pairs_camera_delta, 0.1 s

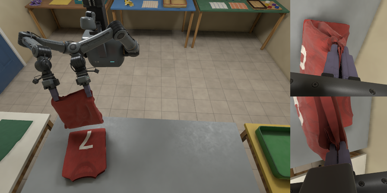R -547 12 994, 24 94 25, 12 23 -97, 6. L -351 -11 1013, 23 94 26, 12 23 -96, 8. Base. Camera 1937, 0 -65 -76

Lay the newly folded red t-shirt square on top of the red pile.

R: position x=+0 y=+0 z=+0 rotation rx=+0.0 ry=-0.1 rz=+0.2 grip=-2 | L: position x=+0 y=+0 z=+0 rotation rx=+0.0 ry=-0.1 rz=+0.2 grip=-3
